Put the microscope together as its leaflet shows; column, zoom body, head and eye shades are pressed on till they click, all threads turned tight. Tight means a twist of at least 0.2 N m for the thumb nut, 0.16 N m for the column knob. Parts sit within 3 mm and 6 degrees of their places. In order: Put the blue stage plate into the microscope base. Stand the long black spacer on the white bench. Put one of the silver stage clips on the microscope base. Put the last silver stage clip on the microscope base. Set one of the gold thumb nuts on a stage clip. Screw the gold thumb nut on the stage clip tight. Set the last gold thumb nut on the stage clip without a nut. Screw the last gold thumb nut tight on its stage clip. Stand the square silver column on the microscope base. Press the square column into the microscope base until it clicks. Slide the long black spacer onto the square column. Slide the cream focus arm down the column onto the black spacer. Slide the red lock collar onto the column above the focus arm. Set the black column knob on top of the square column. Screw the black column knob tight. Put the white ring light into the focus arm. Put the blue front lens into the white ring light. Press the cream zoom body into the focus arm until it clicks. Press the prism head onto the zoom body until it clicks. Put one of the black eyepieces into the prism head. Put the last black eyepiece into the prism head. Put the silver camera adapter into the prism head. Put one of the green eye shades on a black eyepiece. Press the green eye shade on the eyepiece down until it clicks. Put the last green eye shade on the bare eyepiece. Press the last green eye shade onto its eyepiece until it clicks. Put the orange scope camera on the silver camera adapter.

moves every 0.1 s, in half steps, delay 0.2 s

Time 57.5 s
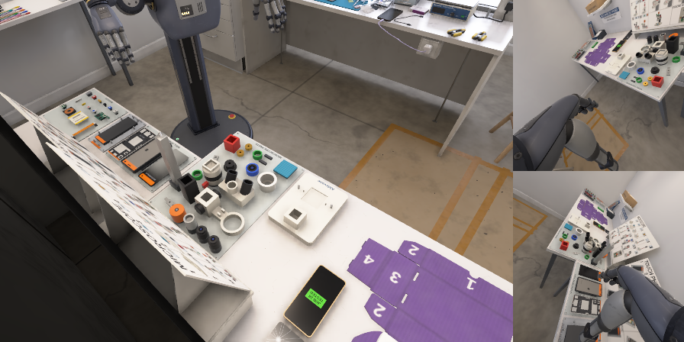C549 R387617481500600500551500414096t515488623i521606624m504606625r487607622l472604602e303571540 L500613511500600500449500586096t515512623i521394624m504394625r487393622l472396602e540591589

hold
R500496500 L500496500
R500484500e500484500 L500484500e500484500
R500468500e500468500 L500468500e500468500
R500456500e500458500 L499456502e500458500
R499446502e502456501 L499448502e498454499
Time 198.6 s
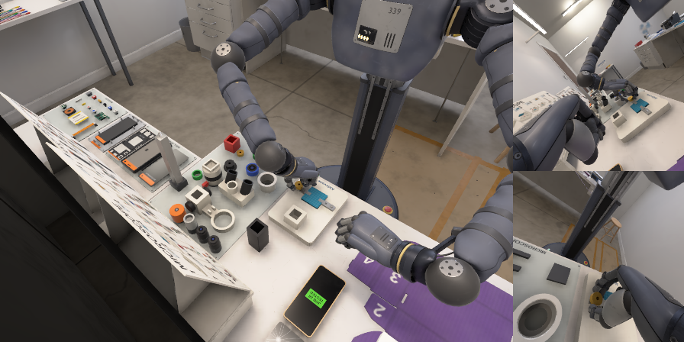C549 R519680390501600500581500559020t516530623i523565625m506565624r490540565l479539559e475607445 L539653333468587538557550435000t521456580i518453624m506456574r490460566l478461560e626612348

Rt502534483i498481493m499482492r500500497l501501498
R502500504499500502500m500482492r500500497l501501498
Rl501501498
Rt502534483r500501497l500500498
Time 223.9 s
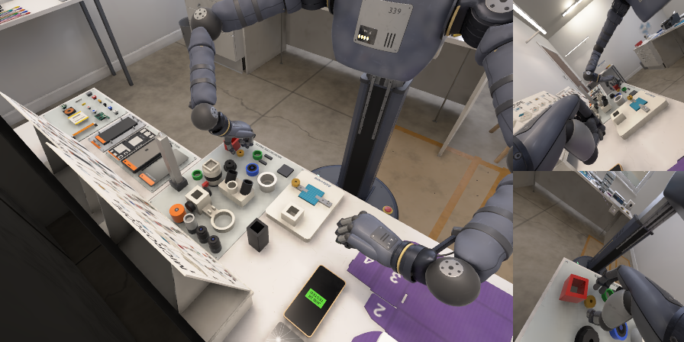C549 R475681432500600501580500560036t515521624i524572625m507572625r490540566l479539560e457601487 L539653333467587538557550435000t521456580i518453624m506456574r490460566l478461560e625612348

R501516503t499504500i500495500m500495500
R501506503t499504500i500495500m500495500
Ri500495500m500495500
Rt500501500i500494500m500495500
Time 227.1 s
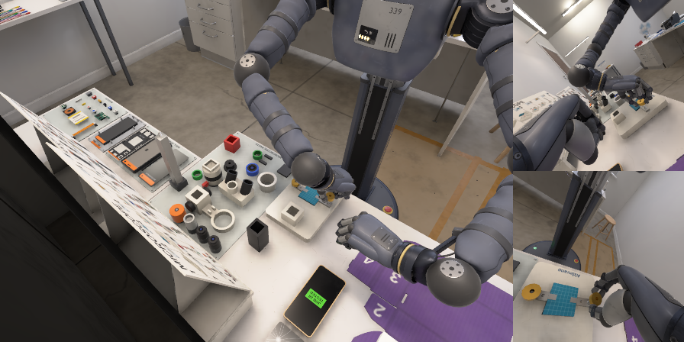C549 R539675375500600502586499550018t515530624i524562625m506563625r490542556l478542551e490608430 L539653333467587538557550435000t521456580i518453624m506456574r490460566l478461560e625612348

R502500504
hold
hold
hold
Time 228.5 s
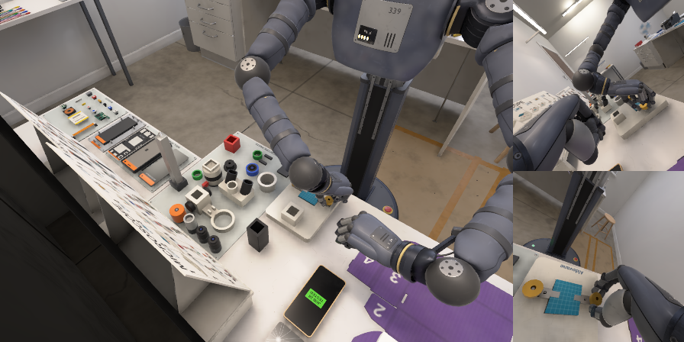C549 R539678375501600500587499549017t515530624i524562625m506563625r490542556l478542551e491611430 L539653333468587538557550435000t521456580i518453624m506456574r490460566l478461560e625612348

hold
R501504503500546500500
R501504503500584500500t502512497i498493498m500494498r500501500e444512556
R501502503500566500500t501504499i499498499m500498499r500501500
R501502503500528500500t500499500i500501500m500501500r500499500
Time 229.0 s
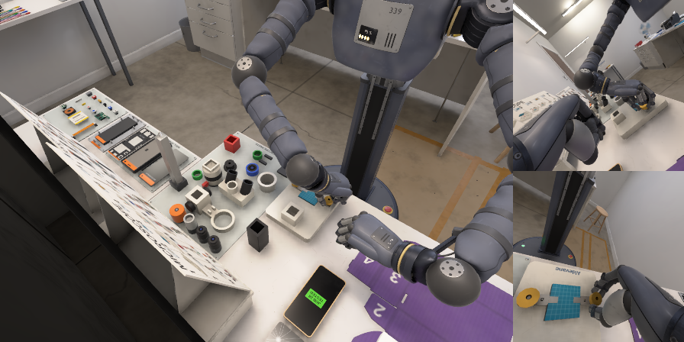C549 R539679375501600500595499530017t515530624i524562625m506562625r490542556l478542551e488612433 L539653333467586538557550435000t521456580i518453624m506456574r490460566l478461560e625612348

R502504501500506500500t500498500i501502500m500502500r500499500
Rt500497500i500503500m500503500
Rt500496500i500504500m500504500
Rt500493500i500507500m500507500r500500503l500499501
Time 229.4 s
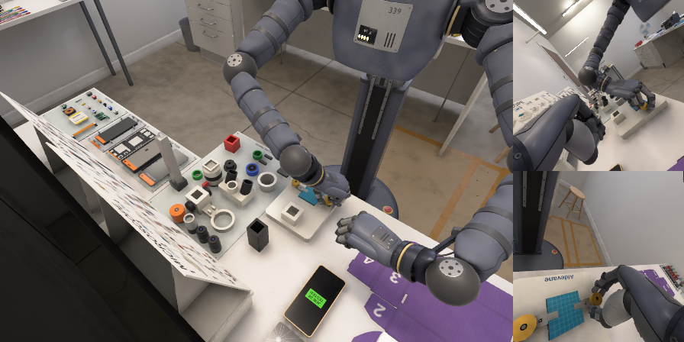C549 R539679375501600500599499510022t514528624i525564625m506565625r490542556l478542551e482612439 L539653333467587538557550435000t521456580i518453624m506456574r490460566l478461560e625612348

Rt501495500i500506500r500499504l501498505
Rr500499507l500499504
Ri499502500l500499503
R502500504r500499504l500500502
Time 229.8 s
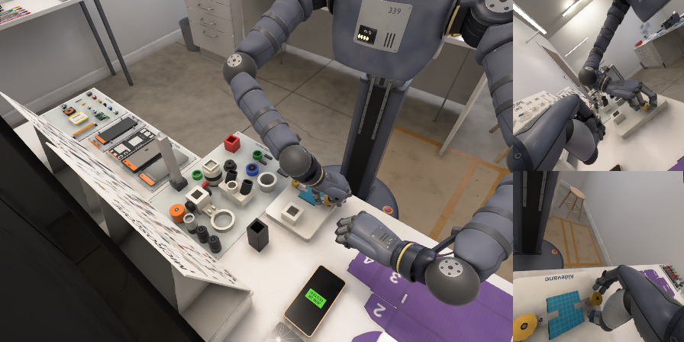C549 R539679375501600500599499510035t515522624i524571625m506572625r490541560l479540554e482612439 L539653333468587538557550435000t521456580i518453624m506456574r490460566l478461560e625612348

R514498515r500500502
R525496524r500500502l500500502
R530498520500502500500
R530500513l500500502
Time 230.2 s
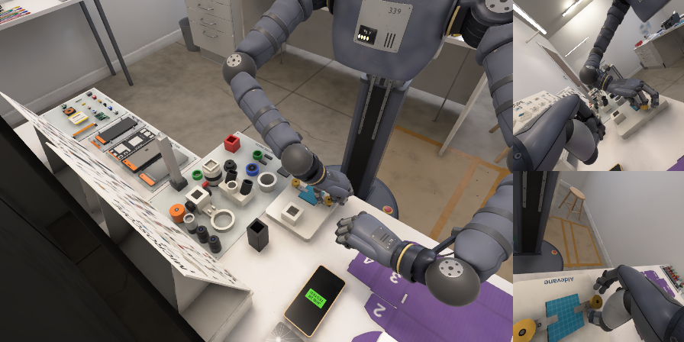C549 R541678376501600500599499510036t515521624i524572625m506572625r490540565l478540557e482612439 L539653333468587538557550435000t521456580i518453624m506456574r490460566l478461560e625612348

R530500504t500505500
R530500497t499508500l501500501
R524502486t497511499
R518502481t494513499
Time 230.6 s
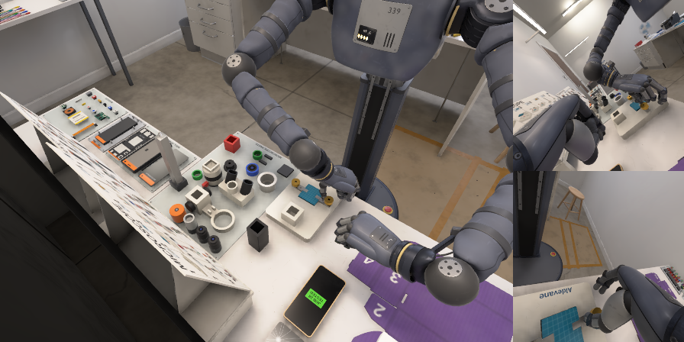C549 R545678378501600500600499509044t519513625i524572625m506572625r490540566l478540559e482613440 L539653333468587538557550435000t521456580i518453624m506456574r490460566l478461560e625612348

R510500476500500500500t491512498l500499501
R503500471
R496500472t487513498
R489500475496500500500t482512498
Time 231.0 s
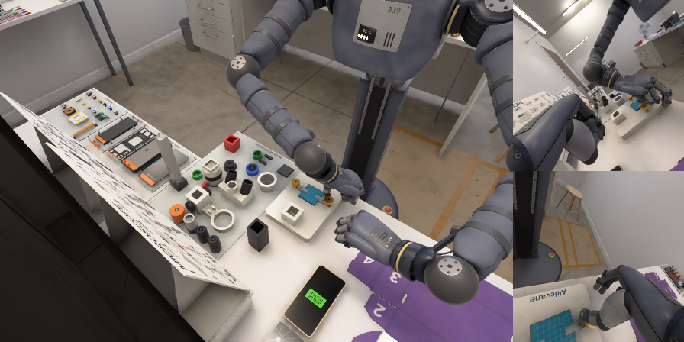C549 R547678376500600501600500508040t528517625i524572625m506572625r490540566l479539560e485613437 L539653334468587538557550434000t521456580i518453624m506456574r490460566l478461560e625612348

R483500481t479510499e504494493
R482500487t475507499
R483500493t473503499
R487500499t471499499
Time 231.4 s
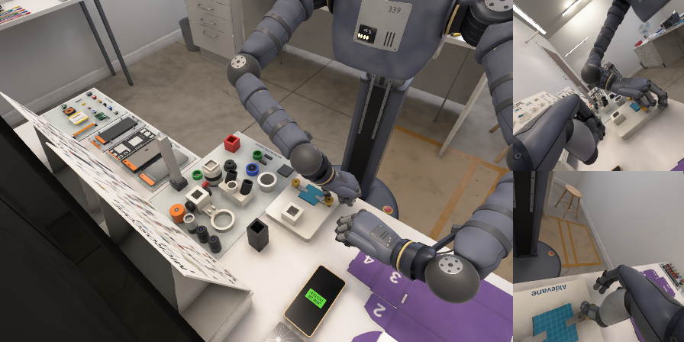C549 R545678375500600501600499507029t532528623i524572625m506572625r490540566l478539560e485613437 L539652334467587538557550434000t521456580i518453624m506456574r490460566l478461560e625612348

R492500502t470496499
R500500504497500501500t471493498
R508498502t473490498
R515498497t475490498
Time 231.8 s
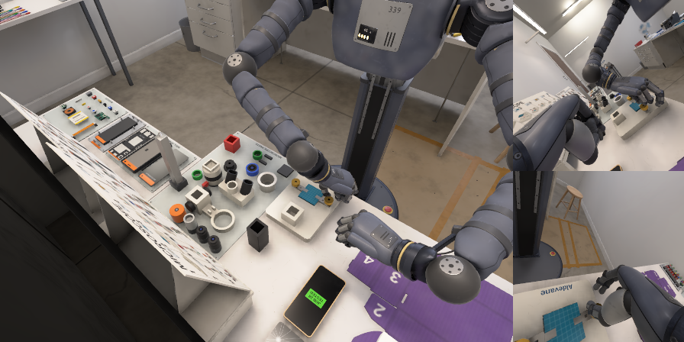C549 R543679378501600501600499507025t520532623i524572625m506572625r490540566l478539560e482613439 L539652334467587538557550435000t521456580i518453624m506456574r490460566l478461560e625612348

R519498488t478490498
R520498482497500501500t480492497
R518500473t480495497
R515500467t480498497
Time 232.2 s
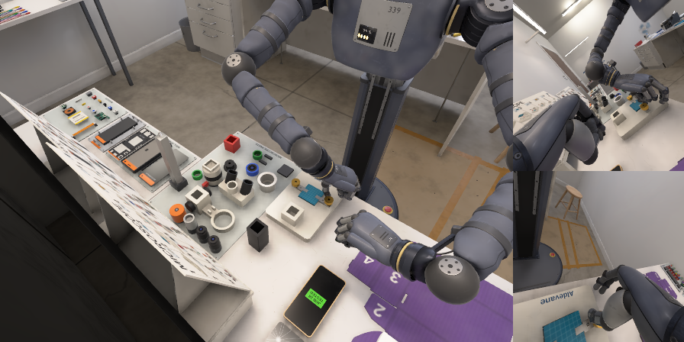C549 R546679380500600501600500506036t514521624i524572625m506572625r490540566l478539560e482613440 L539652334468587538557550434000t521456580i518453624m506456574r490460566l478461560e625612348

R506500462t479501497
R496500459t476504496
R488500461t474505496
R481500468497498501500t474504496
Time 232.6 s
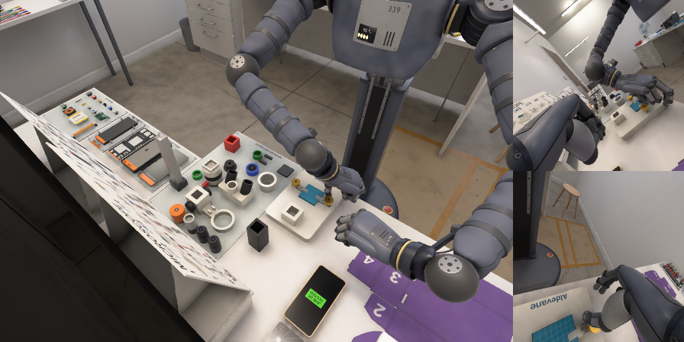C549 R548678377500600501600500505041t520516625i524572625m506572625r490540566l478539560e484613438 L539652334468587538557550434000t521456580i518453624m506456574r490460566l478461560e625612348

R478500478t475503496
R477500489t476501497e501492494
R480500495
R484500500t478495498
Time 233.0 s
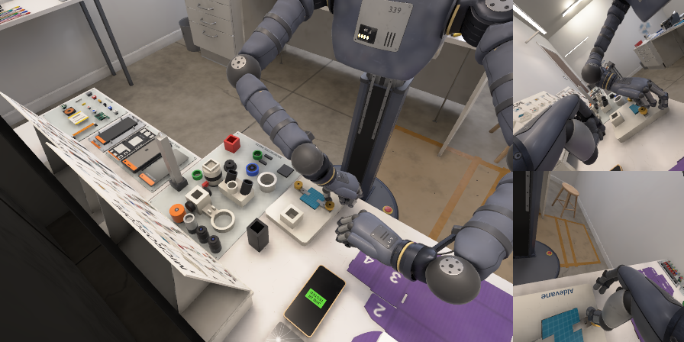C549 R545679375500600501600500504033t517525623i524572625m506572625r490540566l478539560e485613437 L539652334467587538557550434000t521456580i518453624m506456574r490460566l478461560e625612348

R493500505t480493498
R501500510t483493498
R513500510t489497498
R518500508t495500499
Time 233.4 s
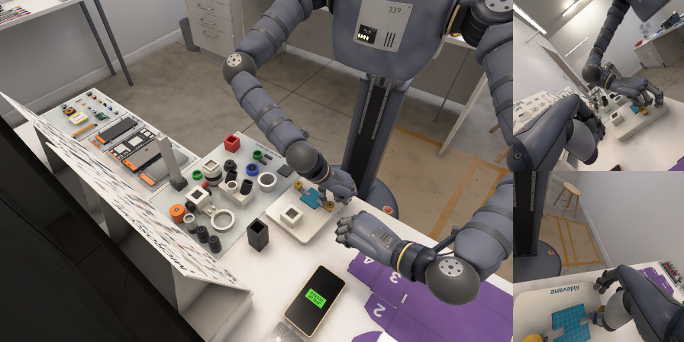C549 R543679377500600500600500505038t504520624i524572625m506572625r490540566l478539560e482612439 L539653333468587538557550435000t521456580i518453624m506456574r490460566l478461560e625612348

R516498505t499503499
Rt503507500
Rt506509500
Rt508510500
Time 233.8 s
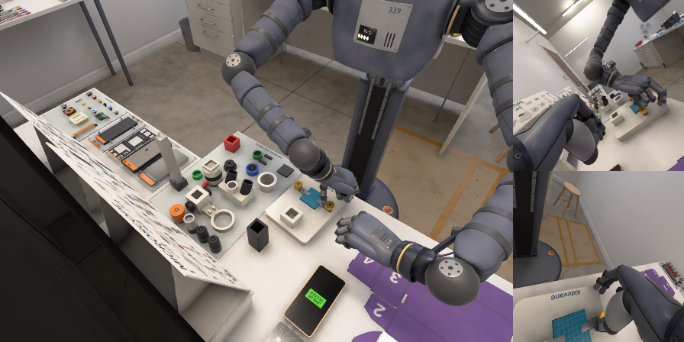C549 R544679378500600500600500505044t500513623i524572625m506572625r490540566l478539560e481612440 L539653333468587538557550435000t521456580i518453624m506456574r490460566l478461560e625612348

Rt509510500
R509500501t508507500
R515502497t506500501
R517502491t504498501
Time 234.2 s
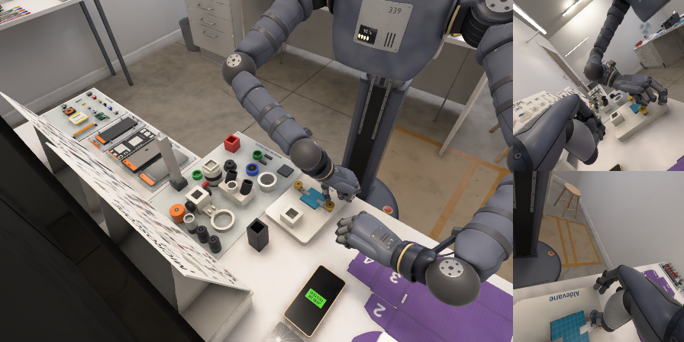C549 R545679378500600500600500505034t510523623i524572625m506572625r490540566l478539560e482612440 L539653333467587538557550435000t521456580i518453624m506456574r490460566l478461560e625612348

R515502486t502497501
R507500483
R498500483
R491500483
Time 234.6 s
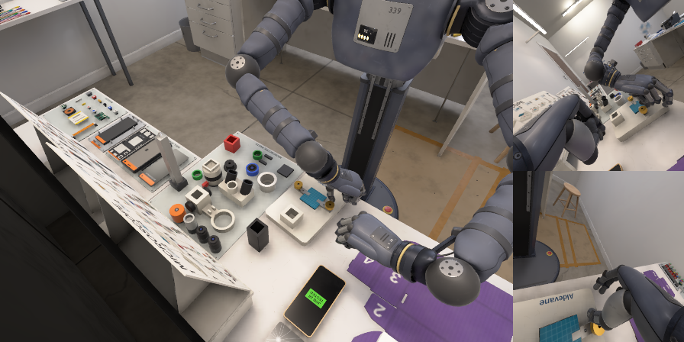C549 R548679376500600500600500506035t515522624i524572625m506572625r490540566l478539560e484613437 L539653333468587538557550435000t521456580i518453624m506456574r490460566l478461560e625612348

R484502484t495498500
R477502489t492496500
R473502496t489492500
R473502503t486488501
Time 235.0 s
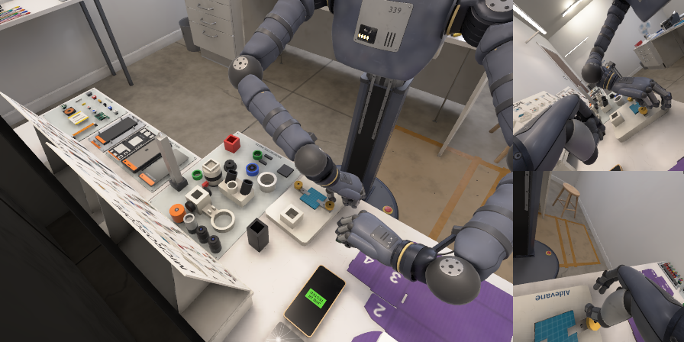C549 R547679373500600501600500505029t523529624i524572625m506572625r490540566l478539560e486613436 L539653333467587538557550435000t521456580i518453624m506456574r490460566l478461560e625612348

R476502509t485486501e490494506
R488502516t487490500
R502502520t491496499
R513502521t502502500
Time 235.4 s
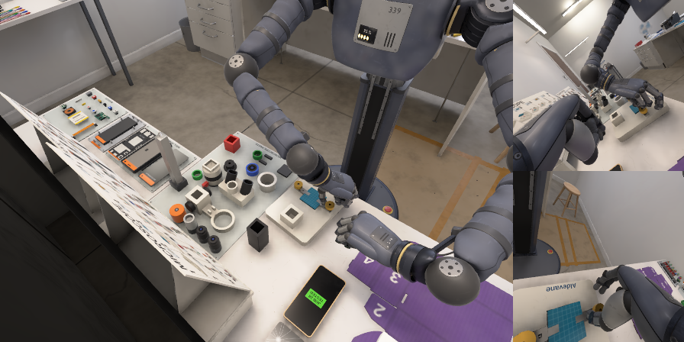C549 R542679374500600500600500505040t512518624i524572625m506572625r490540566l478539560e483612438 L539653333468587538557550435000t521456580i518453624m506456574r490460566l478461560e625612348

R518500517t506505500
R520500509t507505500
R521502500t504503500
R518502492
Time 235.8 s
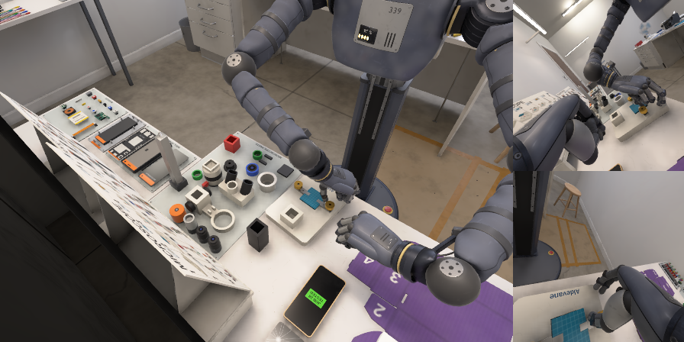C549 R545679378500600500600500505038t512519624i524572625m506572625r490540566l478539560e482612440 L539653333467587538557550435000t521456580i518453624m506456574r490460566l478461560e625612348

R515502486
R510500483
R500500484
R490500485
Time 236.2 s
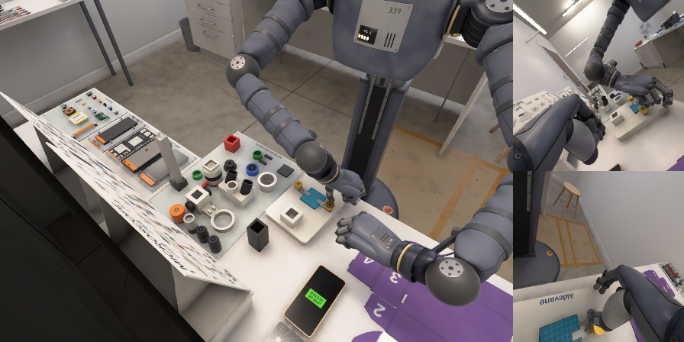C549 R548679375500600500600500505036t515521624i524572625m506572625r490540566l478539560e484613437 L539653333467587538557550435000t521456580i518453624m506456574r490460566l478461560e625612348

R481502484
R477502489t494495501
R473502496t490492501
R470502503t488488502
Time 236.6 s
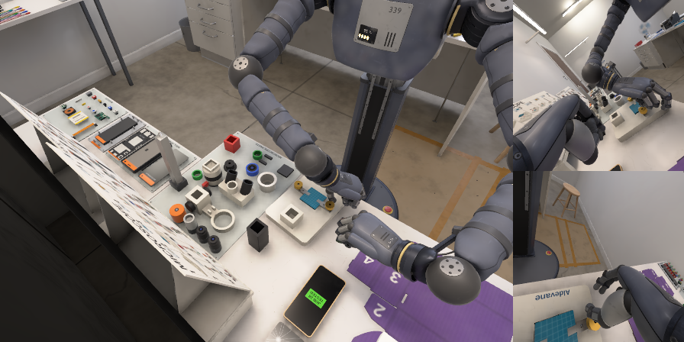C549 R547679373500600500600500505028t523529623i524572625m506572625r490540566l478539560e486613436 L539653333467587538557550435000t521456580i518453624m506456574r490460566l478461560e625612348

R472502512t487483502
R479504516t487479502
R487506518t488477502e489496507
R506504517t491484500
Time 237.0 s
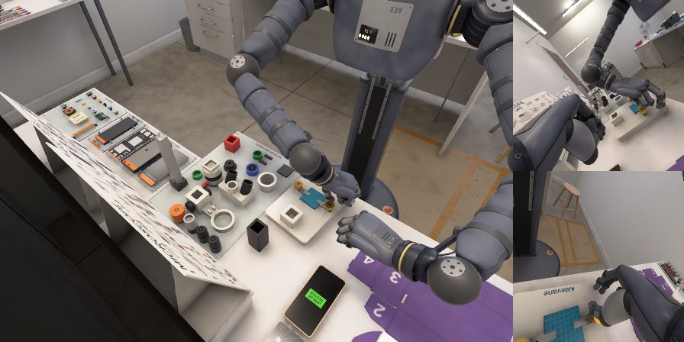C549 R544678375500600500600500505025t518532623i524572625m506572625r490540566l478539560e484613438 L540653333467587538557550435000t521456580i518453624m506456574r490460566l478461560e625612348

R519500516t501499500
R524500510t506507500
R522500501t507510500
R518502492t505507500
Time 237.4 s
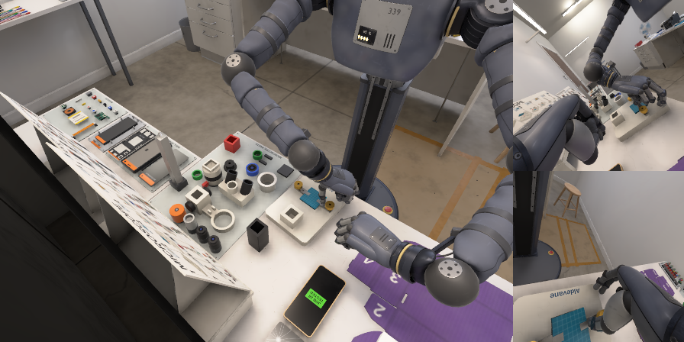C549 R545679378500600500600500505045t509513624i524572625m506572625r490540566l478539560e481612440 L539653333468587538557550435000t521456580i518453624m506456574r490460566l478461560e625613348

R513502486
R507502483
R501500482
R491500483
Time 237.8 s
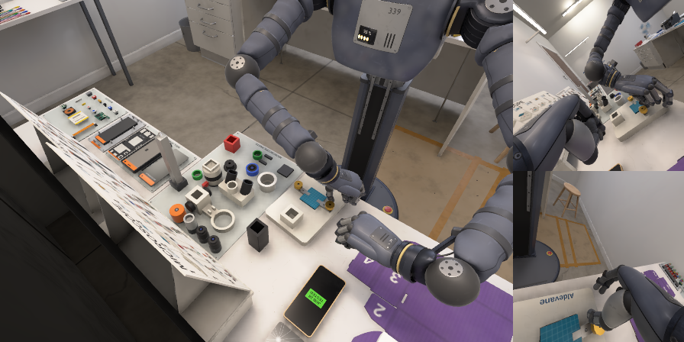C549 R548679376500600500600500505036t516521624i524572625m506572625r490540566l478539560e484613437 L539653333468587538557550435000t521456580i518453624m506456574r490460566l478461560e625612348

R484502484t494499500
R482502487t491497500
R487502490t488494500
Rt485491500
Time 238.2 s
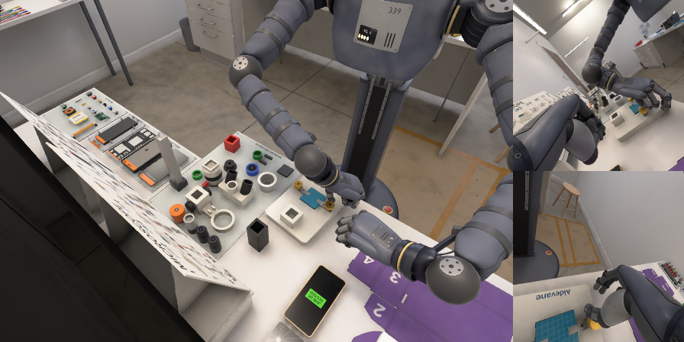C549 R547679373500600501600500505030t524527624i524572625m506572625r490540566l478539560e486613436 L539653333467587538557550435000t521456580i518453624m506456574r490460566l478461560e626612348

Rt483489500
Rt482487500
R486502492t480486500
R478502494t479485500
R472502500t478484500
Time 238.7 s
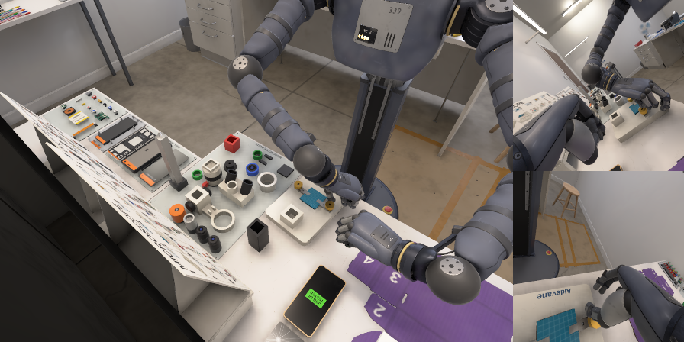C549 R547679374500600501600500505029t523528623i524572625m506572625r490540566l478539560e486613436 L539652334467587538557550435000t521456580i518453624m506456574r490460566l478461560e626613348

R470502503t478481500
R474502508t479477500
R482502511t482474500
R491504511t485471500
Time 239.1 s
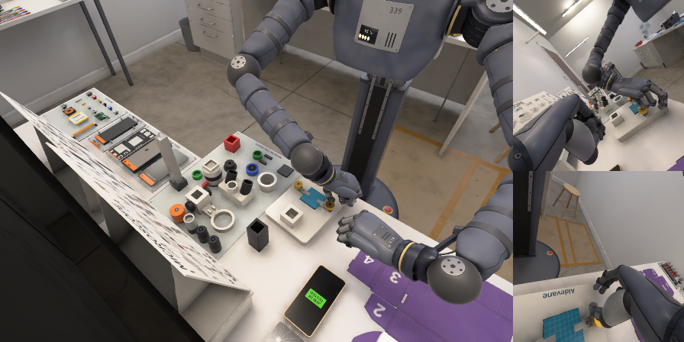C549 R545679375501600501600499505025t515533622i524572625m506572625r490540566l478539560e484613438 L540652333467587538557550435000t521456580i518453624m506456574r490460566l478461560e626613348

R503504506t489476499e501496498
R519502507t503496500
R525498501t514512502
R522500494t515516502
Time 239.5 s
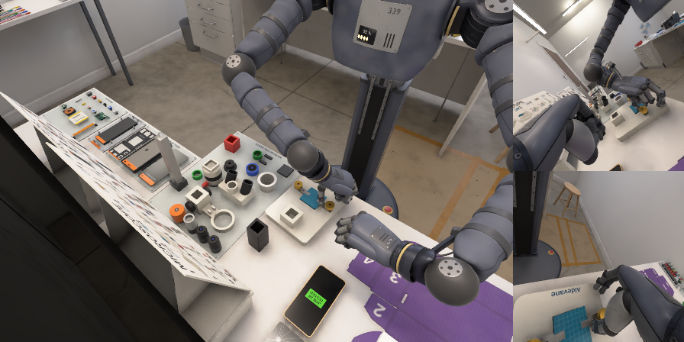C549 R544679377500600500600500505051t499506623i524572625m506572625r490540566l478539560e482613440 L539653333468587538557550435000t521456580i518453624m506456574r490460566l478461560e625612348

R517500487t511516500
R507502483t506511499
R498502480t503507499
R491502483
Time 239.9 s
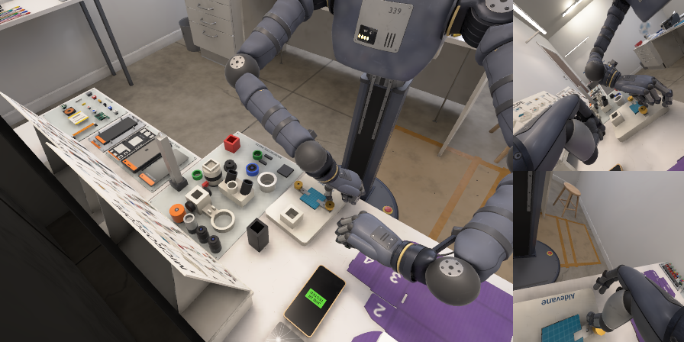C549 R548679376500600500600500505039t515519625i524572625m506572625r490540566l478539560e484613437 L539653333468587538557550435000t521456580i518453624m506456574r490460566l478461560e625612348

R485500486t496501500
R479502492t493498501
R474502497t490494501
R474502505t488490502
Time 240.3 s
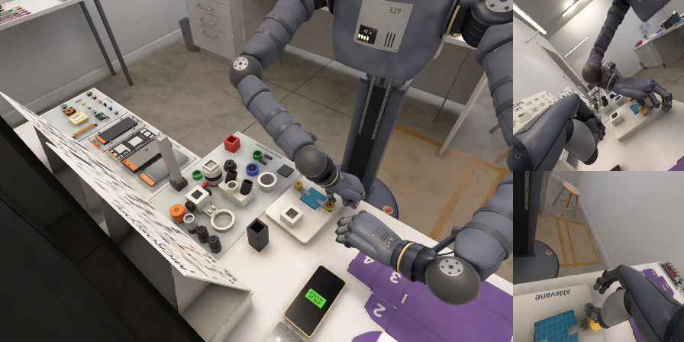C549 R547679373500600500600500505028t524529623i524572625m506572625r490540566l478539560e486613436 L539653333467587538557550435000t521456580i518453624m506456574r490460566l478461560e625612348

R477502512t486485502
R481502517t486481502
R489504519t488478502
R502504517t491481501
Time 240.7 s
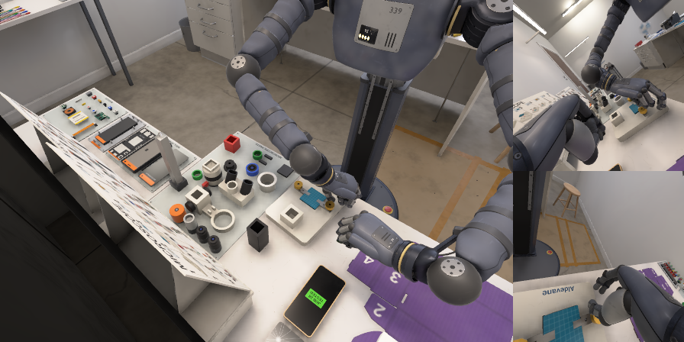C549 R545679375500600500600500505022t519536622i524572625m506572625r490540566l478539560e484613438 L540653333467587538557550435000t521456580i518453624m506456574r490460566l478461560e626612348

R517502515t497491500e502498497
R523500509t505504500
R525500501t507508500
R520502493t506508500
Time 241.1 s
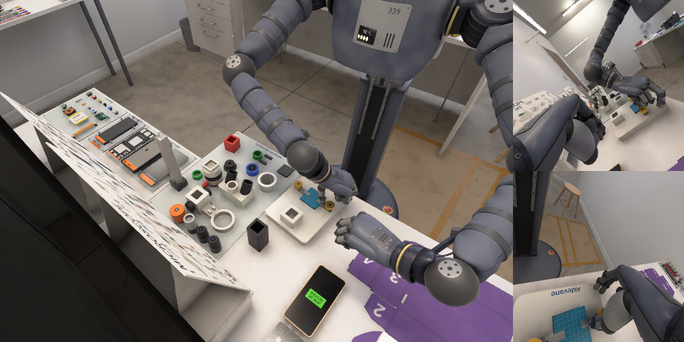C549 R544679378500600500600500505045t507512624i524572625m506572625r490540566l478539560e482613440 L539653333468587538557550435000t521456580i518453624m506456574r490460566l478461560e625612348

R513502486t503504500
R506500482
R499500481
R491500483
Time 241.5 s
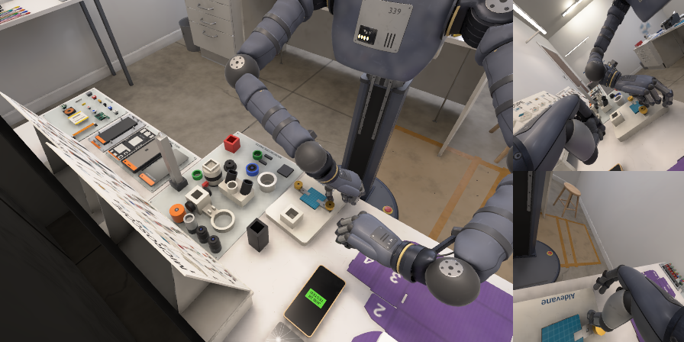C549 R548679376500600500600500505037t515520624i524572625m506572625r490540566l478539560e484613437 L539653333468587538557550435000t521456580i518453624m506456574r490460566l478461560e625612348

R484500484t494500500
R476502486t491498500
R469502489t487495500
R463502499t485491501
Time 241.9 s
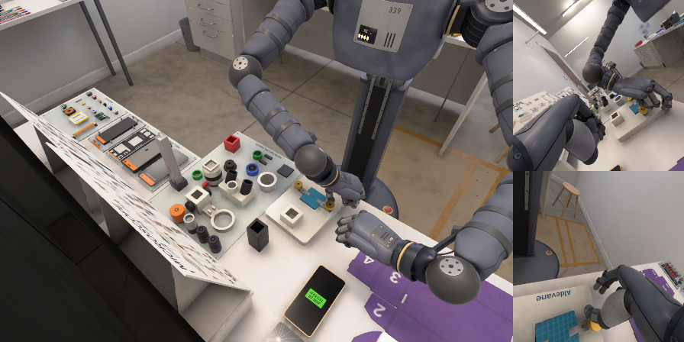C549 R547679374500600501600500505031t524526624i524572625m506572625r490540566l478539560e486613436 L539653333467587538557550434000t521456580i518453624m506456574r490460566l478461560e625612348

R456502512t482485502
R459504511t482479502
R478504506t486483500
Rt501497500
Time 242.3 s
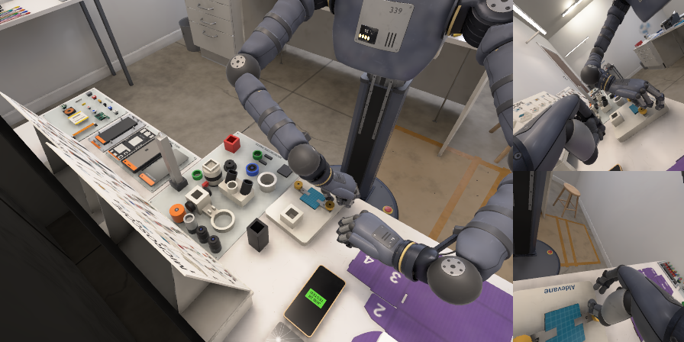C549 R542679374500600500600500505028t518530623i524572625m506572625r490540566l478539560e483613439 L540653333467587538557550435000t521456580i518453624m506456574r490460566l478461560e626612348

Rt508504501
Rt509506501
hold
Rt502502500
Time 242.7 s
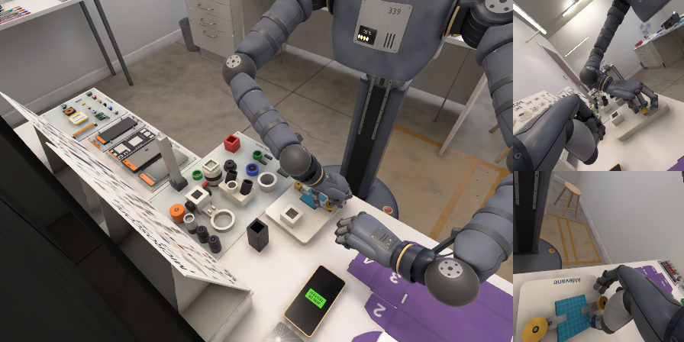C549 R539679375500600500600500505040t510517624i524572625m506572625r490540566l478539560e482613440 L539653333468587538557550435000t521456580i518453624m506456574r490460566l478461560e625612348

R498502503
hold
hold
hold
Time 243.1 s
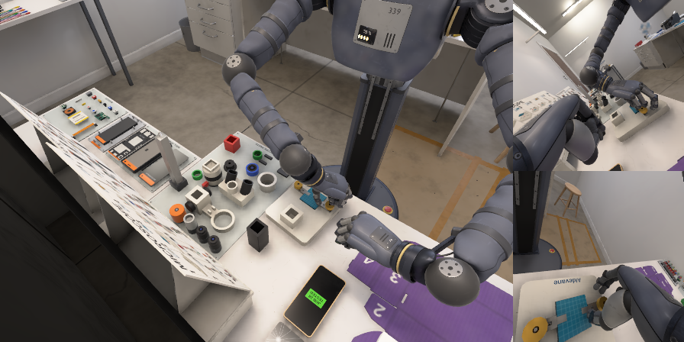C549 R539680375500600500600500505036t515521625i524572625m506572625r490540566l478539560e482613440 L539653333468587538557550435000t521456580i518453624m506456574r490460566l478461560e625612348

hold
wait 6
R503500502
hold
hold
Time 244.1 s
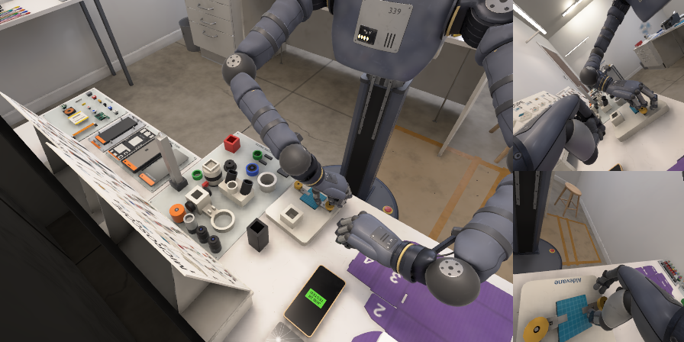C549 R539680375500600500600500505036t515521625i524572625m506572625r490540566l478539560e482613440 L539653333468587538557550435000t521456580i518453624m506456574r490460566l478461560e625612348

hold
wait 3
R499500486
R500500472e526494471
R501500478
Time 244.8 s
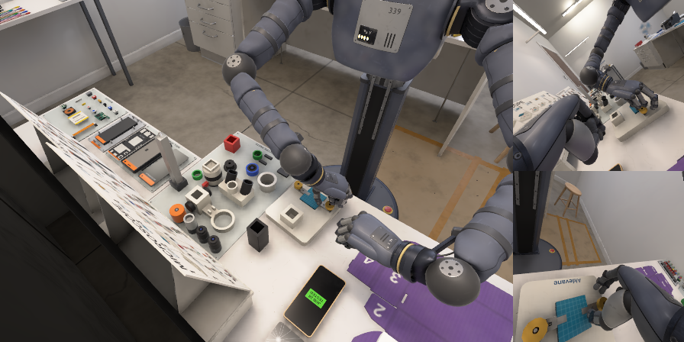C549 R539679375500600500600500505036t515521625i524572625m506572625r490540566l478539560e482613440 L539653333468587538557550435000t521456580i518453624m506456574r490460566l478461560e625612348

hold
hold
hold
hold
